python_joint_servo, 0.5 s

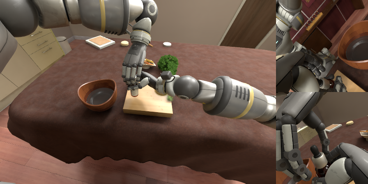R joints 89 45 -79 122 -135 22 -80, 575 63 104, -22 89 -39, 97 25 3, 9, tips 13 23 104, 17 45 105, 3 43 105, -11 50 102, -24 51 92. L joints 134 17 -107 81 136 -109 -136, 577 53 141, -4 -1 -100, 95 -31 -4, 37, tips 15 -16 104, 18 -66 105, 3 -66 105, -11 -66 102, -23 -67 92. Torso joints 154. Camera 286 6 385, 67 5 -74, 8 -100 0
right.servo_j([1.561, 0.793, -1.374, 2.131, -2.358, 0.379, -1.392])
right.gripper.move(0.009)
right.move_thumb(0.013, 0.023, 0.104)
right.move_index(0.017, 0.045, 0.105)
right.move_middle(0.003, 0.043, 0.105)
right.move_ring(-0.011, 0.050, 0.102)
right.move_little(-0.024, 0.051, 0.092)
left.servo_j([2.336, 0.296, -1.872, 1.420, 2.372, -1.901, -2.369])
left.gripper.move(0.037)
left.move_thumb(0.015, -0.016, 0.104)
left.move_index(0.018, -0.066, 0.105)
left.move_middle(0.003, -0.066, 0.105)
left.move_ring(-0.011, -0.066, 0.102)
left.move_little(-0.023, -0.067, 0.092)
torso.move(0.154)

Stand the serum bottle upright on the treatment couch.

right.servo_j([1.565, 0.793, -1.370, 2.137, -2.360, 0.386, -1.390])
right.gripper.move(0.000)
right.move_thumb(0.014, 0.035, 0.102)
right.move_index(0.017, 0.039, 0.103)
right.move_middle(0.004, 0.040, 0.104)
right.move_ring(-0.010, 0.050, 0.102)
right.move_little(-0.023, 0.049, 0.092)
left.servo_j([2.402, 0.290, -1.856, 1.392, 2.426, -1.960, -2.364])
left.gripper.move(0.042)
left.move_thumb(0.011, -0.011, 0.104)
left.move_ring(-0.011, -0.065, 0.102)
torso.move(0.153)
